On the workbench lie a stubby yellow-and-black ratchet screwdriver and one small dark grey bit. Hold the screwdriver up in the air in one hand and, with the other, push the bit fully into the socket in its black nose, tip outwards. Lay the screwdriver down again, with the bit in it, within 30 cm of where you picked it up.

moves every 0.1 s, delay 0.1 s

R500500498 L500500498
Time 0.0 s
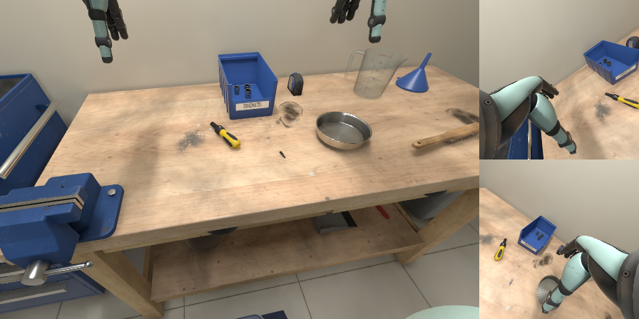C545 R549526359501600500481500598096t515488623i521606624m504606625r487607622e616519298 L446532355500600500519500402096t515512623i521394624m504394625r487393622e390511279

R500499498m500498500
Ri498500500m500481499r500489501
Ri496500500m500456485r500458494
Ri495500500m502444462r502436467
Ri496500500m502457456r503447447
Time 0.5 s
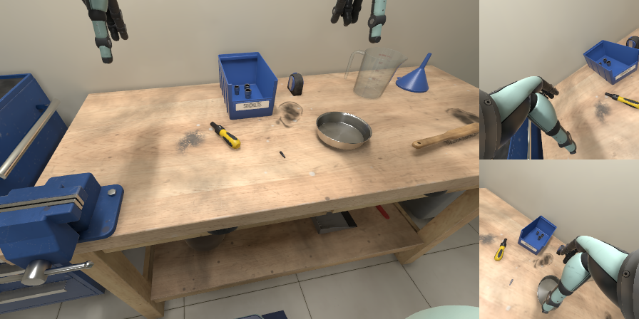C545 R549526359501600500481501598087t515488623i518605624m504574619r487580621e616519298 L446532355500600500519500402096t515512623i521394624m504394625r487393622e390511279

Rm502480467r502475456
Rm501495486r501495477
Rm500499493r500499493
Ri500497501m500500495r500500495
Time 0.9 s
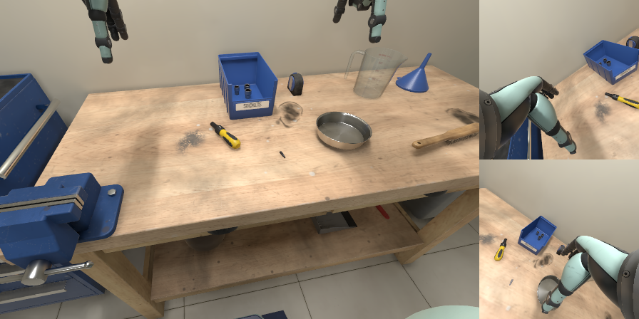C545 R549526359501600500481500598072t515488623i515605624m506543579r490539571e616519298 L446532355500600500519500402096t515512623i521394624m504394625r487393622e390511279

R501502498500502500500t500503501i500492502r500501496 L506504500500504500500t500497501i500503501m500504500r500504500
R502507497500506500500t500507501i500488501 L515512503500510500500t500493501i500507501m500507500r500507500
R503512497500510500500t500510501i500488500 L524520507500517500500t500490501i500510501m500510500r500510500
R503515497500513500500t500511501i500489494 L531527509500522500500t500489500i500511500m500511500r500511500
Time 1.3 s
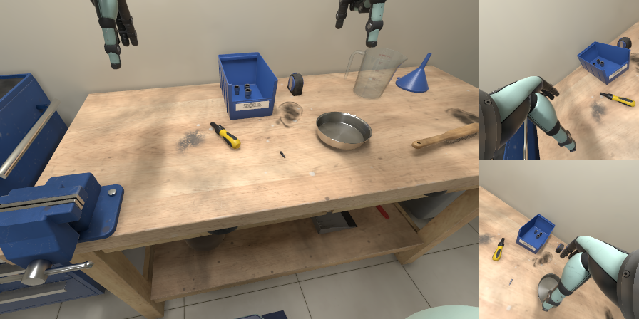C545 R549528359500600500487500599062t515492624i515595626m506543574r490540566e617519298 L450536356500600500509500400093t515507624i521400626m504399625r487398622e391513280

R503517497500514500500t500510499i500490489 L535531510501525500500t500489500i500510500m500511500r500511500
R503517496501514500500t500509495i500490485 L535531510501525500500t500489500i500510500m500511500r500511500
R504517496501514500500t500511488i501491487 L535531510500525500500t500497500i500501500m500501500r500506500
R504517496500514500500t500511484i501491493 L536531510500525499500t500488500i500506500m500503500r500506500e520524518
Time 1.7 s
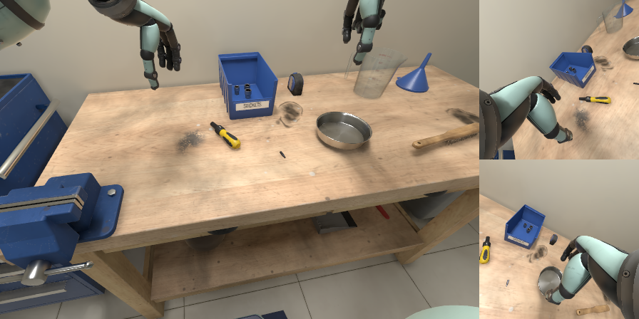C545 R550535358500600500508500600041t515506622i516580612m506543574r490540566e617521298 L465550361499600500472500404067t515494624i521413626m504412625r488412622e395522286

R504518496500514500500t500510486i501490497 L536531510500525499500t500499500i500501500m500502500r500501500e523523518
R503518496500514500500t501509492i501490499 L535531510501525500500t500496500i500504500m500505500r500503500
R503517496500514500500t501509497i500495500 L535533510501525500500i500501500m500501500
R503517496500514500500t502510499i501495500e492502508 L536534509500525500500t500487499i500507500m500503500
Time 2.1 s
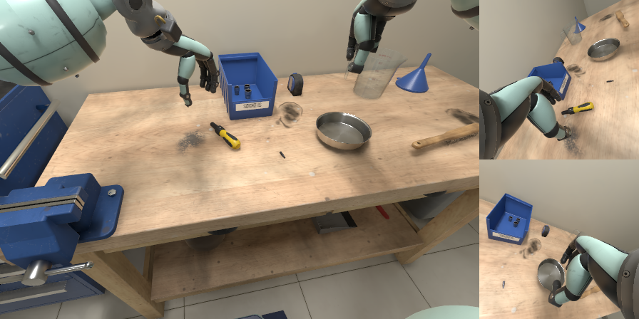C545 R552544357500600500529500596023t516518607i517569607m506543574r490540566e617523299 L481564366500600500438500421060t515490624i521415626m504415625r488415622e403531293

R503516496500513500500t501510500i500496500e493498506 L529536507500520499500t500499500i500501500m500502500
R503514496500512500500t500502500i500498499e492495506 L519539504500513499500t500496500i500503500m500503500
R502511496500510500500t500503498i502491497m500500498r500500498e494495505 L509536502501507500500t500506500i500498500
R501508497500507500500t500497500i500499500m500500501r500501500e493496506 L504529500t500504500
